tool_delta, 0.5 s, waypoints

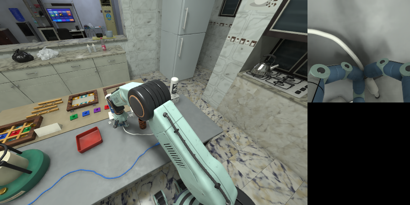R -220 644 443, 0 100 0, -79 0 61, 1, tips 0 0 131, 12 10 132, -8 5 131. Base. Camera 678, 0 68 73, 100 0 0

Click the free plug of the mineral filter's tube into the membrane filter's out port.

R494506501500500514512t500518483i476483477m521488478 B500500500
